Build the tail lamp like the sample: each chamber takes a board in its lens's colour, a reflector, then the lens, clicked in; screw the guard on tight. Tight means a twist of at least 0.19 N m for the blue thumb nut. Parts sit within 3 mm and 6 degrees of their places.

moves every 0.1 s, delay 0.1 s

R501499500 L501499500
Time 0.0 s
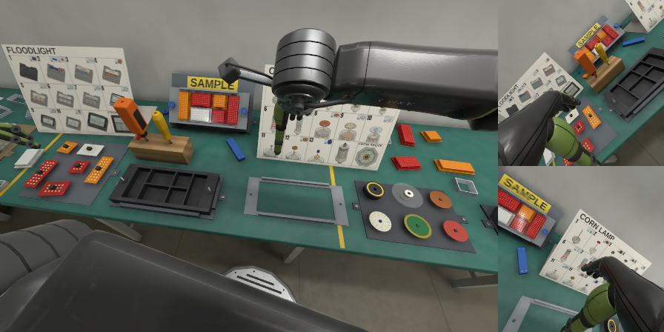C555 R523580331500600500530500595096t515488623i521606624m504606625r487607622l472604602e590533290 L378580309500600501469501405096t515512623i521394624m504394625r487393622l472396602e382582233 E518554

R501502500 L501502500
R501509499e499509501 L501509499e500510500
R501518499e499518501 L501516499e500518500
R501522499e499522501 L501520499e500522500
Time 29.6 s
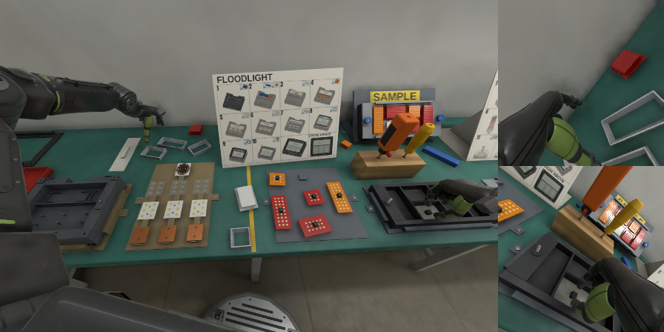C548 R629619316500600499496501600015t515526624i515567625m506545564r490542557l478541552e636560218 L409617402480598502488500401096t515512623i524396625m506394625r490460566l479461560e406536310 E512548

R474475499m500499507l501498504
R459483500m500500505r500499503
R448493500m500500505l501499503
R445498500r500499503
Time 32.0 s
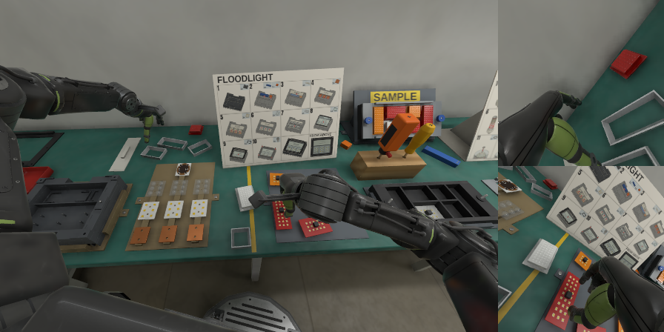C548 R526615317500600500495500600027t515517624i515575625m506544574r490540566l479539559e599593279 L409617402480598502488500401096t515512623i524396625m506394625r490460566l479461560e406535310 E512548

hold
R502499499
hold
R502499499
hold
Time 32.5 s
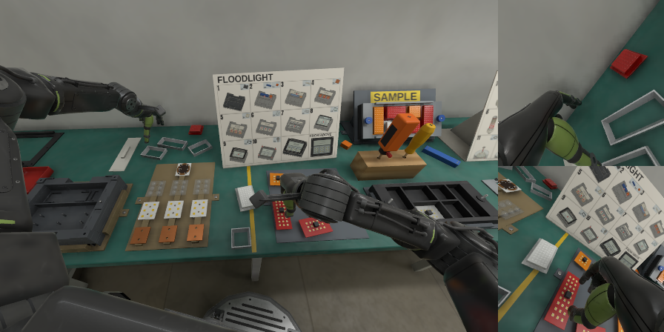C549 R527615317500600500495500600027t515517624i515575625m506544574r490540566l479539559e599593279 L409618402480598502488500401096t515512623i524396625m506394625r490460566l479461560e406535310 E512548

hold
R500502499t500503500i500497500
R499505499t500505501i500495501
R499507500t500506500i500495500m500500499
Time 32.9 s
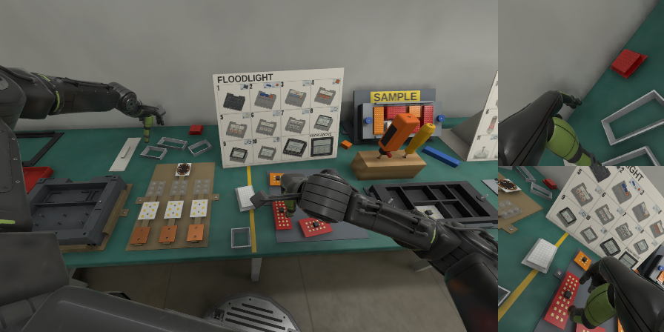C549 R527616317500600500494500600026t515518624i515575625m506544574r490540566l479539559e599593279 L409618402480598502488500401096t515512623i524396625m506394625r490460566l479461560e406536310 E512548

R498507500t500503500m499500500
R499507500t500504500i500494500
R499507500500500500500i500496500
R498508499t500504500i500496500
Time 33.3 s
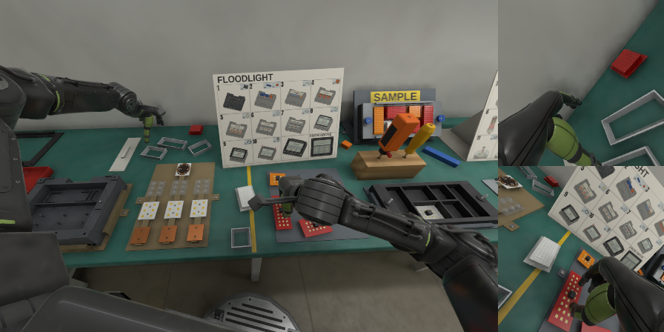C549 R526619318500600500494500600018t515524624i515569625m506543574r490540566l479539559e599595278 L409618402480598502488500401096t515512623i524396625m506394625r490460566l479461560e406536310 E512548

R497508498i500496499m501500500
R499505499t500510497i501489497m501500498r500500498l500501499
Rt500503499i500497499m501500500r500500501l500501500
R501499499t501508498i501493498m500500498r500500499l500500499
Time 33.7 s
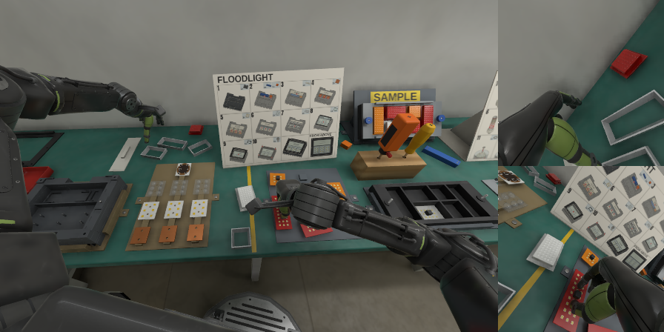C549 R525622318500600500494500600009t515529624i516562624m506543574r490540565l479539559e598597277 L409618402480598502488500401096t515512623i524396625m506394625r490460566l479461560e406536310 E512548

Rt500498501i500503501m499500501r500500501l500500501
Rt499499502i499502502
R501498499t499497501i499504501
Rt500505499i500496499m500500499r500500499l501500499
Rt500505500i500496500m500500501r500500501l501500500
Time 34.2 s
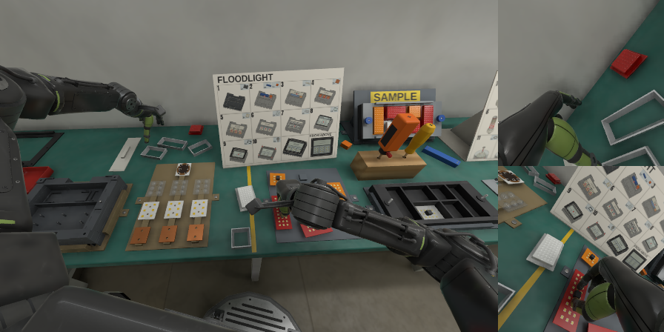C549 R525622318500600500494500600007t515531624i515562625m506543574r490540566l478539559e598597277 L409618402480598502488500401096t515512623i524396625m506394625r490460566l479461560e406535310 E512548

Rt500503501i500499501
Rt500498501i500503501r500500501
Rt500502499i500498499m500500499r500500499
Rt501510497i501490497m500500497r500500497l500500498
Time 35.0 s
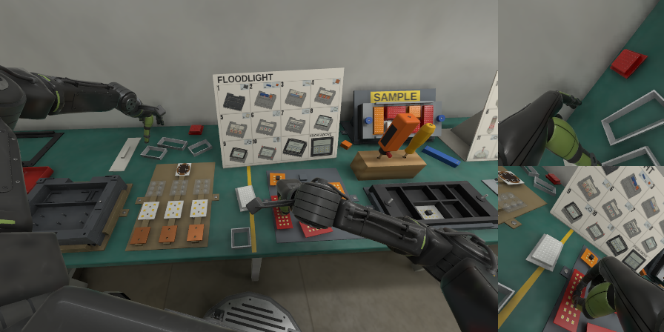C549 R525621317500600500494500600000t515536624i516558625m506543571r490540563l479539557e598596277 L409618402480598502488500401096t515512623i524396625m506394625r490460566l479461560e406536310 E512548

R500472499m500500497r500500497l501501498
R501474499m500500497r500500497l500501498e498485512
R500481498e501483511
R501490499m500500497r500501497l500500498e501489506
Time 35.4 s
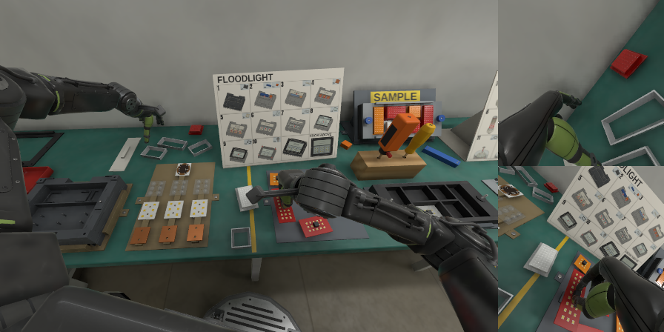C549 R525611317500600500494500600000t515536624i517558625m506544568r490540560l479540554e597591282 L409618402480598502488500401096t515512623i524396625m506394625r490460566l479461560e406535310 E512548

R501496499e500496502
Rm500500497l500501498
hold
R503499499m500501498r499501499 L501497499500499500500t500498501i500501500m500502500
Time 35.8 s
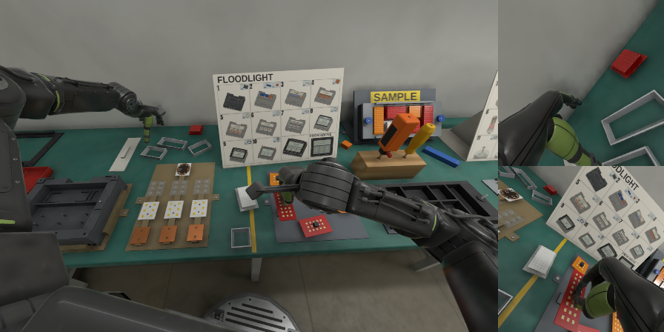C549 R525609317500600500494500600000t515536624i517558625m506544564r490541557l479541552e597589283 L409618402480598502488500401096t515512623i524396625m506394625r490460566l479461560e406535310 E512548

R513499500 L501492499500492499500i500501500
R526499500500500501500 L501487498500485498500i500499500
R540499500r500502499 L502484495500482498500
R549498500499500501500 L501485492501482498500
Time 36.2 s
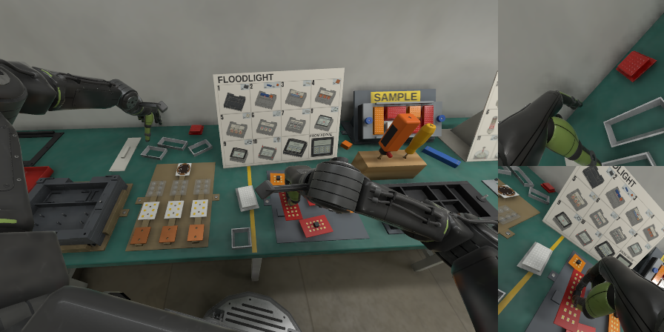C549 R531609318500600500494500600000t515536624i517558625m506545563r490542556l478542551e603588279 L410615402481598500499499400096t515511624i523400626m506395625r490460566l479461560e409532310 E512548

R553498501 L501489489501482498500e506487499
R553498501500500501500 L501492487500481498500e503491498
R553499501500501501500 L502494486500481498500e500494497
R553499501500501501500 L502495485501481498500e499495497
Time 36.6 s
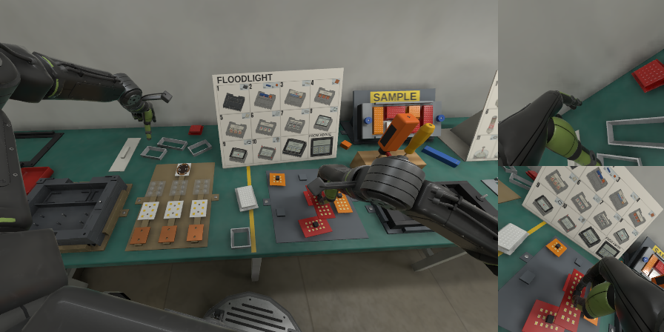C548 R552609319499600499494501600000t515536624i517558625m506545563r490543556l478542551e620584262 L409611398486599496527500404096t515510624i523397625m506396625r490460566l479461560e411526310 E512548

R554499501500500501500 L502496485501481498500e497498497
R554499501500500501500 L502497485501482498500e497499498
R553499501 L502498485502482498500
R553499502500500501500 L502499485502481498500e500498499
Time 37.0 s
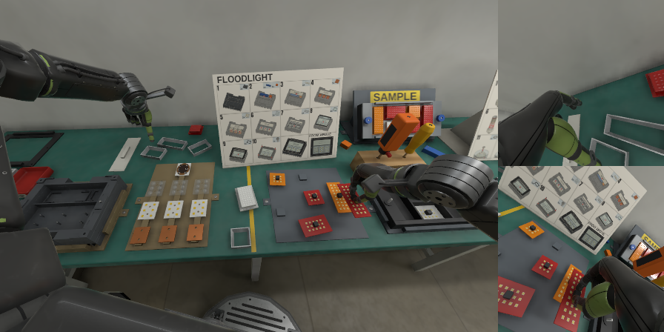C548 R575609320498600499494501600000t515536624i517558625m506545563r490543556l478542551e631576243 L410610392490599494552500415096t515510624i523397625m506396625r490460566l479461560e410524308 E512548

R552498502 L502499485501482498500e498502499
R553498501500501501500 L502500484501482498500e499500499
R553498501 L502500484502482498500
R552499501 L502499485502482499500
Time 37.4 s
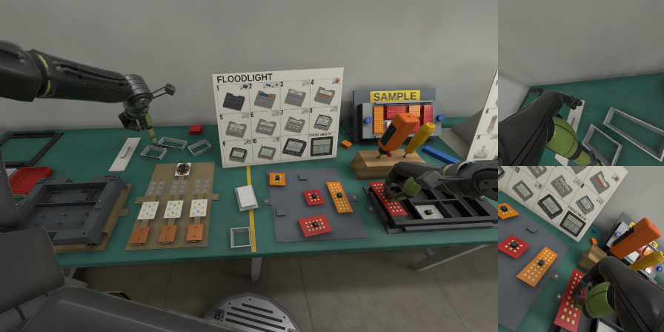C548 R598609321497600498494502600000t515536624i517558625m506545563r490543556l478542551e635568229 L411610386495600495574500432096t515510624i523397625m506396625r490460566l479461560e409523308 E512548

R553499501501500501500t503510497 L501501485502481499500
R552499501 L502502485502481499500e501503502
R553499501500500500500 L501504485502482499500e497508502
R552499501 L500506487502482499500e499507503
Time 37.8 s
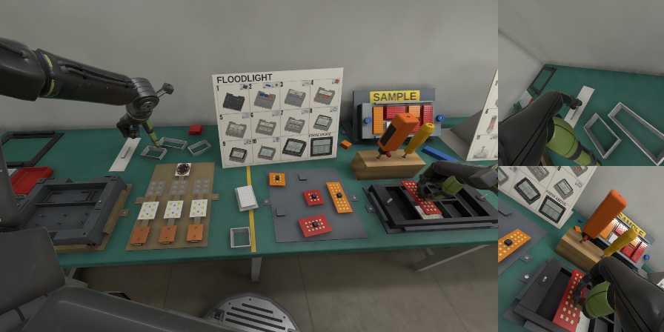C548 R621609322495600498495501600001t516536624i517558625m506545563r490543556l478542551e636564223 L412610380498600498590501456096t515510624i523397625m506396625r490460566l479461560e410523308 E512548

R551498502500500500500 L500510491501485499500
R552499502 L500512495501489499500
R550502501500500501500 L500507498501495500500
R547505501 L500501499500498500500
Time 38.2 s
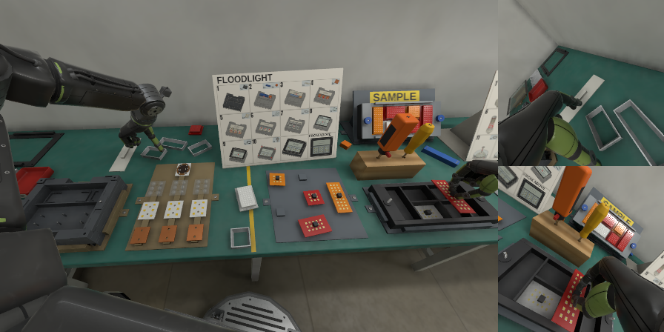C548 R644609323495600498495502600001t517536624i517558625m506545563r490543556l478542551e635565227 L412615376500600500597500477096t515510624i523397625m506396625r490460566l479461560e410526310 E512548

R531511500t500510497
R515514500
R505509499
hold
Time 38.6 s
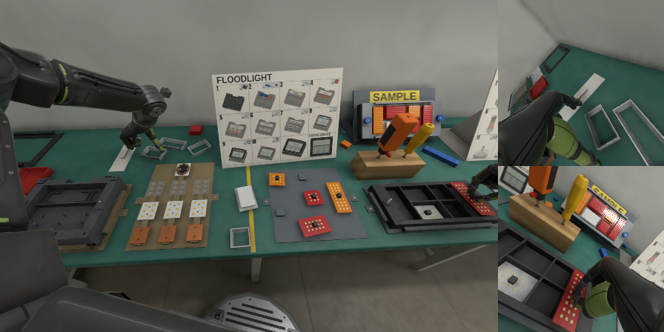C548 R659614323493600498494502600000t516536624i517558625m506545563r490543556l478542551e634569233 L413615376500600500598500478096t515510624i523397625m506396625r490460566l479461560e411526310 E512548

hold
hold
R499499500
hold
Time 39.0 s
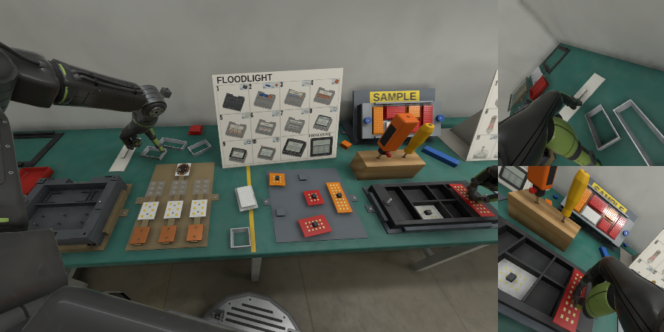C548 R659615323494600498495502600000t516536624i517558625m506545563r490543556l478542551e634569233 L413615376500600500598500478096t515510624i523397625m506396625r490460566l479461560e411526310 E512548

L499500499
L498500499
hold
hold
hold
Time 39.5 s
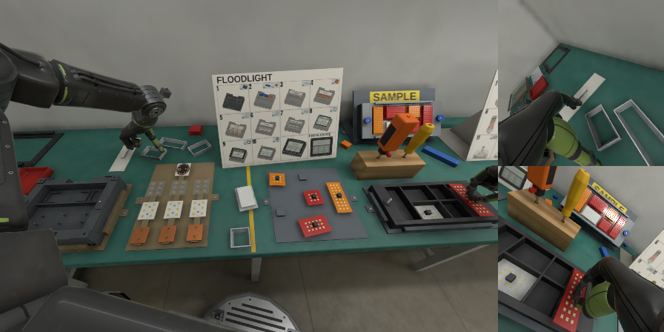C548 R659615323494600498495502600000t516536624i517558625m506545563r490543556l478542551e634570233 L412615376500600500598500478096t515510624i523397625m506396625r490460566l479461560e411526310 E512548

R500499499
R500500500501501499500
R500501502
R501502502
R501503502
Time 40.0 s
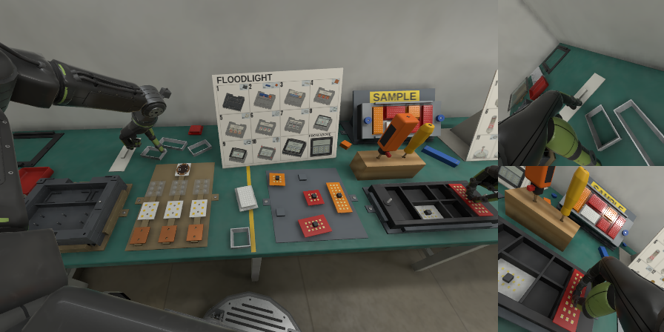C548 R659616324495600499495501600000t516536624i517558625m506545563r490543556l478542551e634570233 L412615376500600500598500478096t515510624i523397625m506396625r490460566l479461560e411526310 E512548

R502503502e500499505
R502503502
R501503501
R499503500502500497500
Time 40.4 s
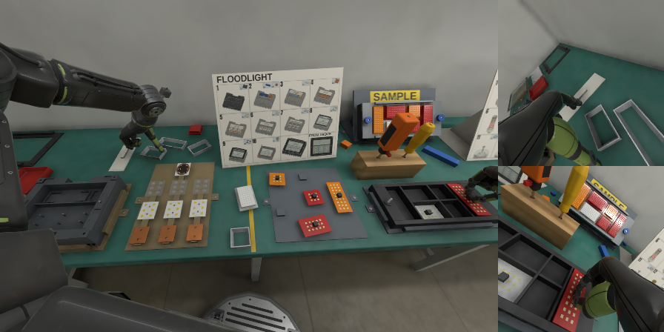C548 R661617325495600498496501600000t516536624i517558625m506545563r490543556l478542551e634570234 L412615376500600500598500478096t515510624i523397625m506396625r490460566l479461560e411526310 E512548

R497503498503500494500
R497503497502500495500
R499504498
R499505499
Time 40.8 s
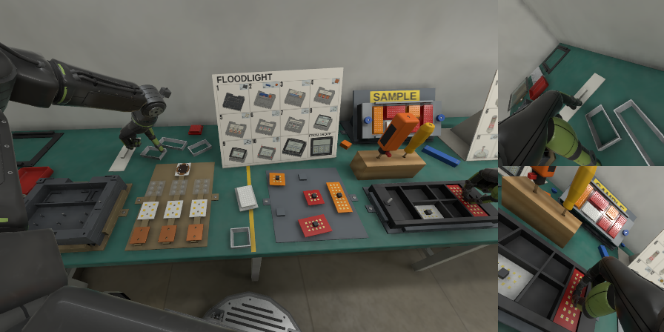C548 R660619325501600501495499600000t516536624i517558625m506545563r490543556l478542551e634569232 L412615376500600500598500478096t515510624i523397625m506396625r490460566l479461560e411526310 E512548

R499505499
R499504499
R500504499
R500504499
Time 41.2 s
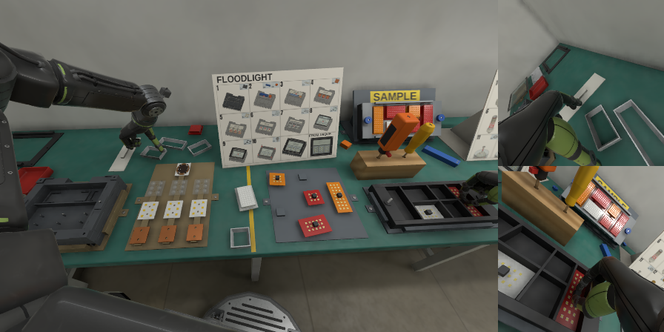C548 R660622325501600501495499600000t516536624i517558625m506545563r490543556l478542551e634570231 L412615376500600500598500478096t515510624i523397625m506396625r490460566l479461560e411526310 E512548

R499503499
hold
hold
L502511509500501500500t500497501i500502500m500503500
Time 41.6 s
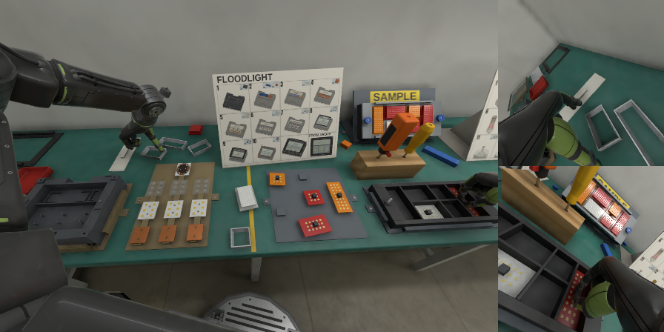C548 R660623325501600501495499600000t516536624i517558625m506545563r490543556l478542551e634571232 L412615376500600500598500478096t515510624i523397625m506396625r490460566l479461560e411526310 E512548

L503521517t500494501i500501500m500502500r500500499
R500501500 L502523514t500498501m500502500r499500500
L500518506t500496501m500502500r500500499e513509510
L500510501t500502500m500501500r500500501e510501505
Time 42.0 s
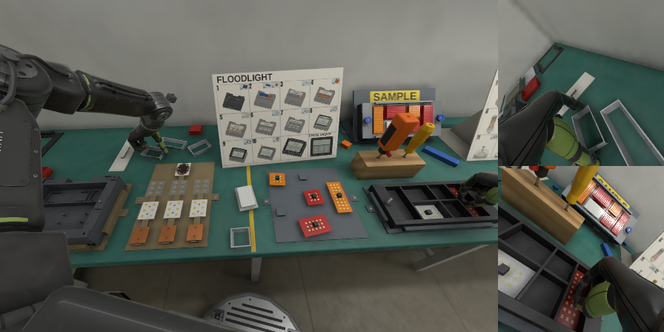C548 R660623325501600501495499600000t516536624i517558625m506545563r490543556l478542551e634571232 L413623381500600499597500477091t515506625i523402627m506398625r490460566l479461560e415532315 E512548

hold
hold
Li500500499
Li501495498r500500499
L500502499i501499499
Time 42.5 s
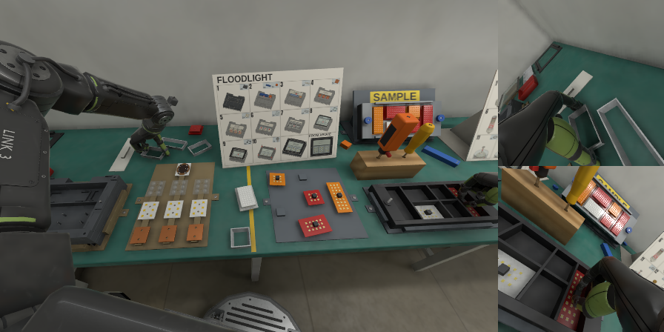C548 R660623325501600501495499600000t516536624i517558625m506545563r490543556l478542551e634571232 L413625381500600500597500477091t515507624i523404627m506399625r490460567l479461560e418533316 E512548

L500504498i501492497e505499502
R500499499 L500499499i501497498e500500500
Li501491496
L498499500i501492496
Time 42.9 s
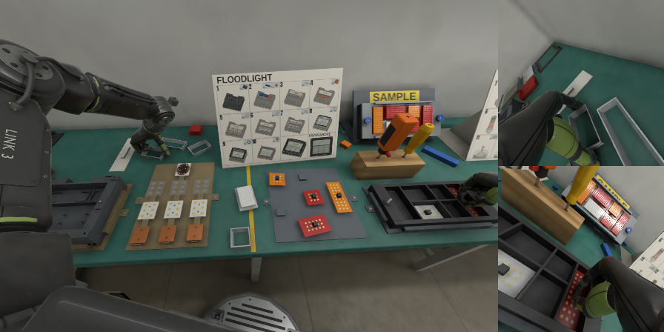C548 R660623325500600501495499600000t516536624i517558625m506545563r490543556l478542551e634571232 L413625381500600500597500477092t515508624i524402627m506398625r490460566l479461560e418532317 E512548

Li500494497
Li500499499
hold
Li500499499
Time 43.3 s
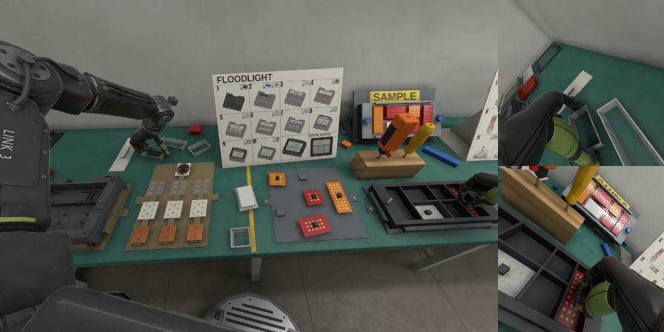C548 R660623325500600501495499600000t516536624i517558625m506545563r490543556l478542551e634571232 L413625381500600500597500477093t515507624i524401626m506399625r490460566l479461560e418533316 E512548

L498497498
L497496497i500499500
L497496498i500496499
hold
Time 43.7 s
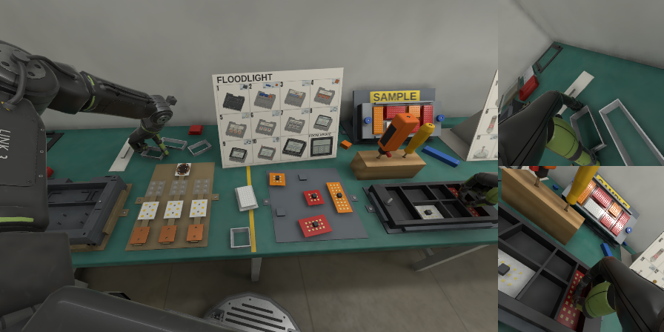C548 R660623325501600501495499600000t516536624i517558625m506545563r490543556l478542551e634571232 L413624381500600500597500477092t515507624i524402627m506399625r490460566l479461560e417532316 E512548

hold
hold
Rt500505498i500495498 Lt500490500i500507500m500511500
R499497499t500501500i500499500 L500499499501499500500t500489500i500509500m500512500
R499494499t500498500i500502500 Lt500490500i500508499m500511500
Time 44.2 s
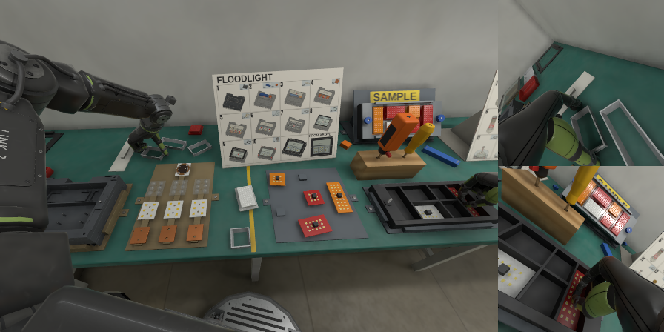C548 R660623325501600501495499600001t516536624i516558625m506545563r490543556l478542551e634571232 L413624381500600500597500477089t515505625i523401626m506401625r490460566l479461560e417532315 E512548

R500490500t500496500i500504500 Lt500501499i500506499m501500500
R499485500t500490500i500509500m500500502r500499502l500499501 Lt500498501i500497500m500501500
R497480499t499484500i499515500m500499505r500498504 Lt500492501i500497501m500503500r500500498l500500498
R490475499m500500506r500497505l501498505 Lt500488501i500500501m500505500r500500497l501500497
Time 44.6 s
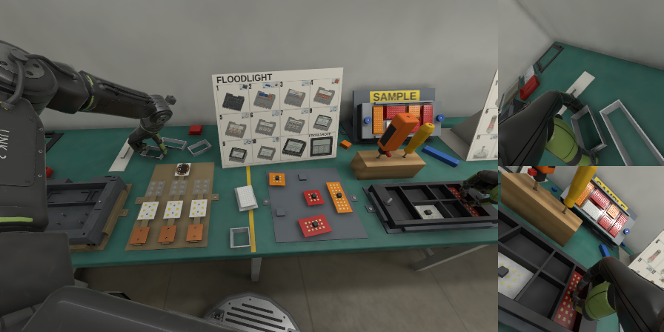C548 R660620325500600501495499600008t516531624i516563625m506545563r490543556l478541551e634570231 L412624381500600501598500478077t515500624i524408626m506408625r490460566l479461560e416532315 E512548

R480473499i499507500m500500506r500499506l501499504 L499498499m500506499r500500497
R465480500500501500500m500500506 L499493499i500503500m500507499r500500497l501499497
R453490500m500499505r500500504l500500502 L499485499i500503500m500508499r500500497
R446497500500501500500r500500502 L499476499t499491500r500500497l500500498e491493493
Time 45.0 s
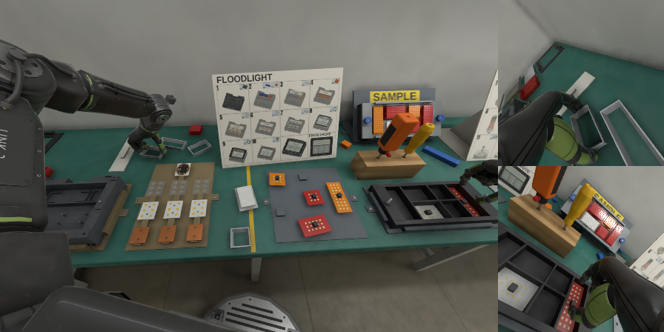C548 R652610325501600501496499600027t515518624i515575625m506544571r490541563l479540556e635566228 L413623381500600501598500478075t516497625i524407626m506408625r490460562l479461556e416531315 E512548

R446498500r500500502l500500502 L499470499m500508500r500500497l500500498e489491491
R446499501499501501500l500500502 L499473500e493491493
R447500501 L500479500r500499497l500499498
R446500501500501500500 L500489500
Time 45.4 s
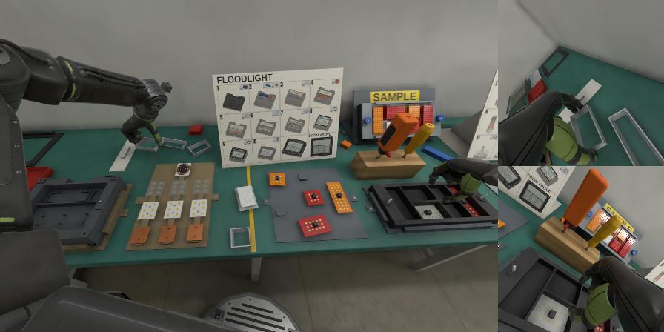C548 R629610325501600501497499600027t515518624i515575625m506543574r490541565l478540558e636565226 L413612381500600501598500478075t515497625i524408626m506408625r490460559l479460553e413527312 E512548

R447500500500501500500
R446499501 L499499499r499499499l500499499
R445499501500501501500
R446499501500502500500
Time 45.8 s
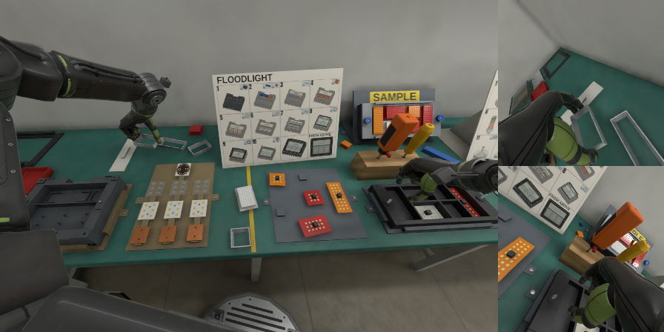C548 R606610326501600501499499600027t515518624i515575625m506543574r490541566l478540559e635569231 L413610381500600501598500478075t515497625i524408626m506408625r490459557l479459552e413526311 E512548

R447499500 Lr500498499
R447499500499501500500e488515536
R446500500
R446499501500501500500
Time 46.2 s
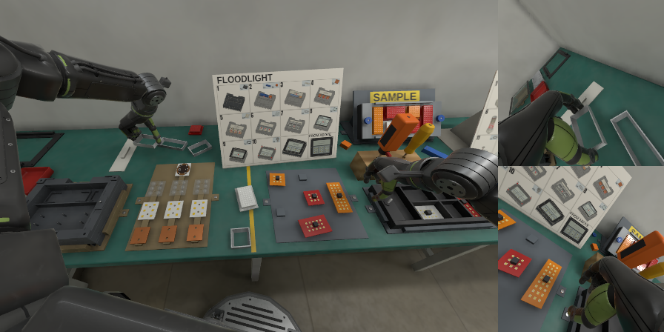C548 R583610326501600501501499600027t515518624i515575625m506543574r490541566l478540559e631576243 L413609381500600501598500478075t515497625i524408626m506408625r490457556l478458551e413526311 E512548

R446500500
R447499500500501500500
R447499501
R447500502499501500500
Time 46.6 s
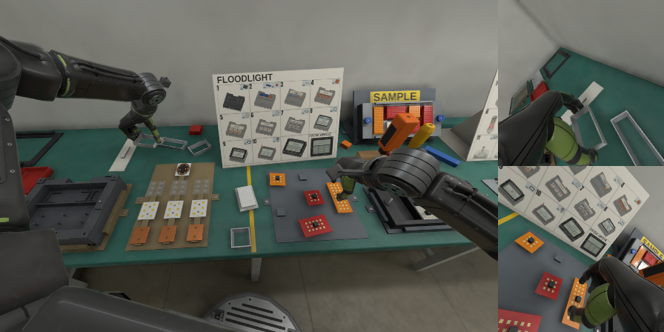C548 R560610327500600501503499600027t515518624i515575625m506543574r490541566l478540559e621584261 L413609381500600501598500478075t515497625i524408626m506408625r490457556l478458551e413526311 E512548

R448500505
R452499515500501500500
R459499526e461498534
R470502536500501500500e468496526
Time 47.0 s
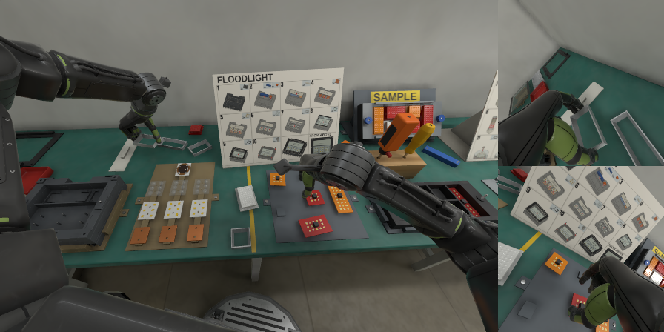C548 R537610330500600500504500600027t515518624i515575625m506543574r490541566l478540559e603588279 L413609381500600501598500478075t515497625i524408626m506408625r490457556l478458551e413526311 E512548

R480505540e473496519
R490511528e484500509
R497515513
R500511504501501501500
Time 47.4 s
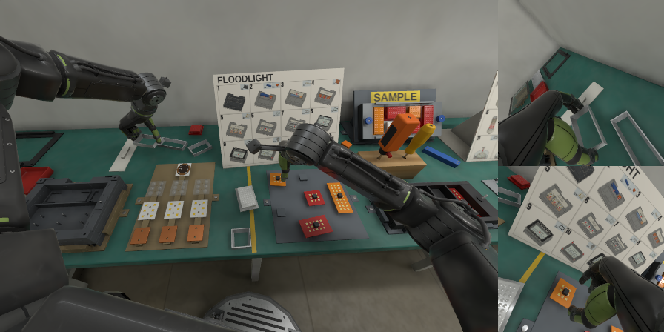C549 R527613345501600499505501600027t515518624i515576625m506543574r490541566l478540559e592587287 L413610381500600501598500478075t515497625i524408626m506408625r490457556l478458551e413526310 E512548

hold
hold
L500499499
hold
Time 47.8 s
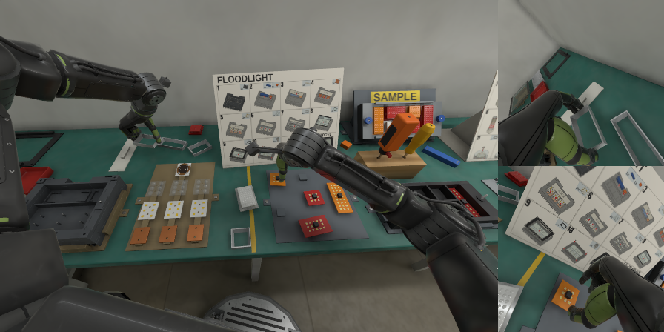C549 R527616346500600500506500600027t515518624i515576625m506543574r490541566l478540559e591588287 L413609381500600501598500478075t515497625i524408626m506408625r490457556l478458551e413526311 E512548

hold
L502498498
hold
hold
L501498499
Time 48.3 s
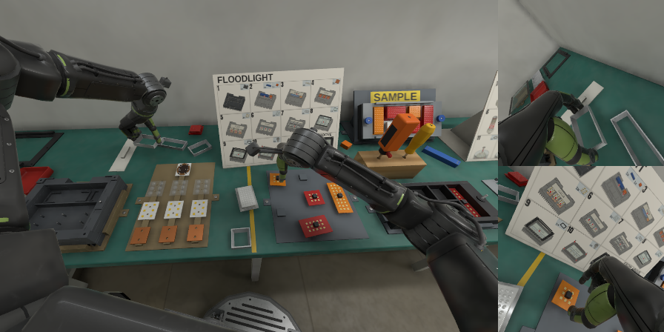C549 R527616346500600500506500600027t515518624i515576625m506543574r490541566l478540559e591588287 L413610380500600501598500478075t515497625i524408626m506408625r490457556l478458551e413526311 E512548

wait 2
R501502499t500511500i500490500
R500504499t500504500i500497500
R500506499500499500500t500503500i500497500
R499506500t500503500i500495500
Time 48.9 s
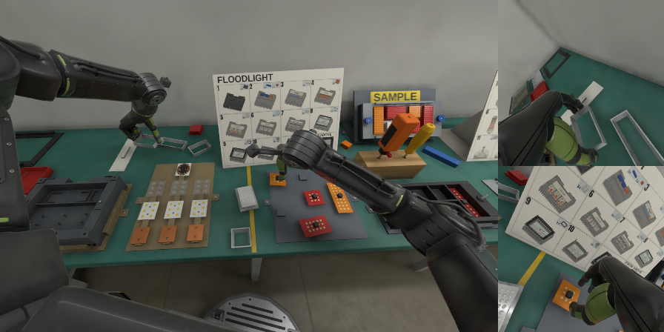C549 R527618346500600500506500600018t515523624i515571625m506543574r490541566l478540559e591589287 L413609380500600501598500478075t515497625i524408626m506408625r490457556l478458551e413526311 E512548

R499506500i500496500
R499505499t500504500i500496500
R499507499i500497499
R498508500t501506498i501492498m500500498r500500499l501500499
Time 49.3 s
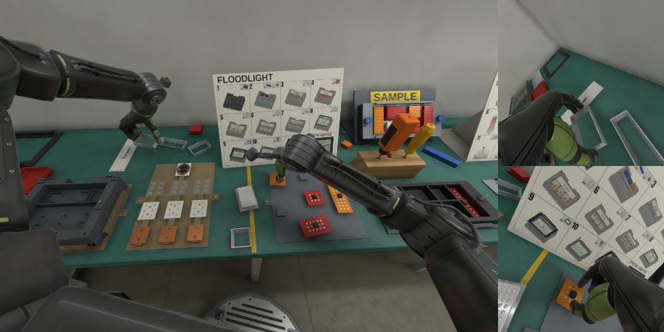C549 R526621347500600500505500600013t515527624i515567625m506543574r490541566l478540559e591590286 L413610380500600501598500478075t515497625i524408626m506408625r490457556l478458551e413526311 E512548

Rt500502500i500498500m500501500r500499500l501499501
R500501499t500505499i500496499m500500499r500500499l501500499 Lt501490500i499502500
Rt501507498i501494498m500500497r500500497l500500497
Rt500498501i500503501m500500501r500500501l500500501
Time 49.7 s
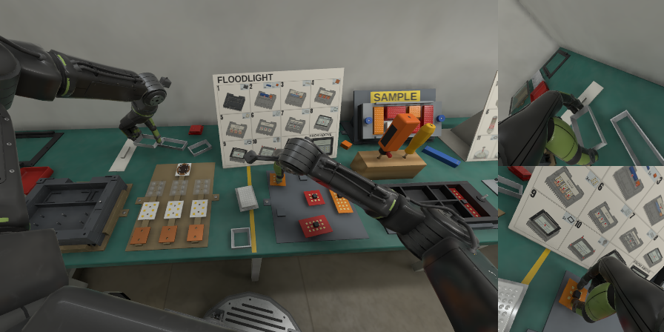C549 R526623347500600500505500600006t515531623i516561624m506543573r490540565l479539558e590591286 L413610380500600501598500478074t516497625i523408626m506408625r490457556l478458551e413526311 E512548

Rt499500502i499502502
R500498499t499499501i499503501r500500502l500500502
Rt500507498i500493498m500500499r500500498l500500499
Rt500505500i500495500m500500501r499500500l501500500 Lt499490501
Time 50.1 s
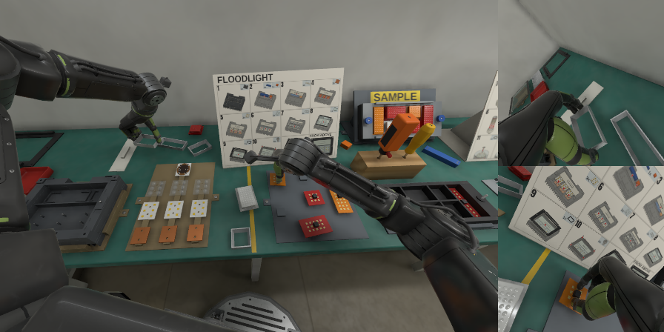C549 R525623347500600500505500600005t515532624i515562625m506543574r490540566l479539559e590591286 L413609380500600501598500478074t516497625i523407626m506408625r490457556l478458551e413526311 E512548

Ri500498501r500500501l500500501
Rt500499500i500501500m500500501r500500501l500500501
R501497498t501504498i501497498m500500498r500500498l500500499
R501489498t501508496i501492496m500500497r500500497l501500497 L501498499
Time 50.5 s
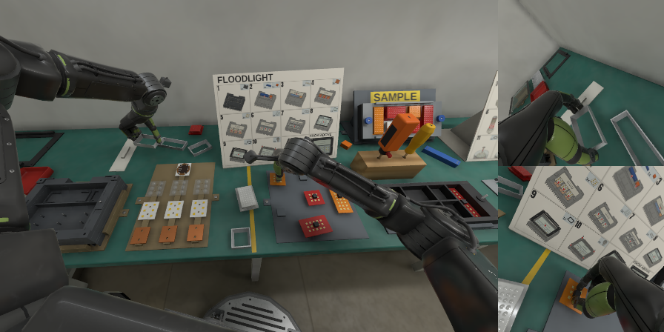C549 R525622347500600500505500600002t515535624i516560625m506543574r490540566l479539560e590591286 L413609380500600501598500478074t516497625i523407626m506408625r490457556l478458551e413526311 E512548

R502478496t501509497m500500497r500500497
R505469485500500501500t501509498i501492498m500500497r500500497l501501497
R511467472500499501500m500500497r500500497
R520478462m500500497r500500497l500500498e525494488
